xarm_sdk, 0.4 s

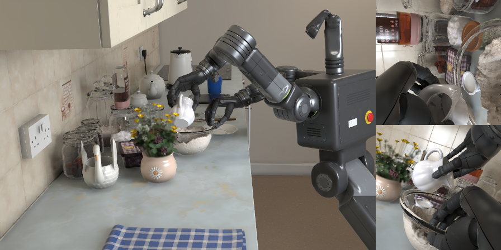R 285 357 1013, -6 64 -77, 41 72 56, 4, tips 15 35 124, 21 55 126, 4 53 125, -12 53 121, -27 62 109. L 319 466 1087, -43 51 -74, -77 -64 0, 51, tips 15 -13 124, 20 -78 125, 4 -81 126, -12 -77 122, -28 -76 109. Camera -935 1478 1493, 74 -61 -28, -64 -77 -3
right.set_servo_cartesian([285.3, 357.0, 1012.7, 143.6, -17.9, 162.9])
right.set_gripper_position(37)
right.move_thumb(15.4, 34.8, 124.2)
right.move_index(21.4, 55.2, 125.6)
right.move_middle(4.1, 52.8, 125.1)
right.move_ring(-12.4, 53.3, 121.4)
right.move_little(-27.3, 61.6, 109.4)
left.set_servo_cartesian([319.4, 465.7, 1087.1, 179.9, 42.1, -50.1])
left.set_gripper_position(455)
left.move_thumb(15.3, -13.4, 124.4)
left.move_index(20.5, -78.1, 125.1)
left.move_middle(4.3, -81.4, 125.7)
left.move_ring(-11.7, -77.1, 121.7)
left.move_little(-28.0, -75.6, 109.0)

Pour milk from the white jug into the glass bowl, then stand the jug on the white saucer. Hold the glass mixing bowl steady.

right.set_servo_cartesian([285.0, 356.7, 1012.8, 143.8, -18.0, 162.7])
right.set_gripper_position(0)
right.move_thumb(15.6, 50.7, 119.0)
right.move_index(20.6, 45.6, 121.5)
right.move_middle(4.3, 49.9, 123.8)
right.move_ring(-11.7, 48.0, 118.7)
right.move_little(-27.5, 60.0, 109.5)
left.set_servo_cartesian([322.6, 461.3, 1103.8, 179.9, 23.8, -50.8])
left.set_gripper_position(322)
left.move_thumb(14.7, -44.4, 117.4)
left.move_index(20.1, -61.8, 122.1)
left.move_middle(4.1, -69.5, 123.4)
left.move_ring(-10.7, -72.0, 120.7)
left.move_little(-27.9, -75.4, 109.0)
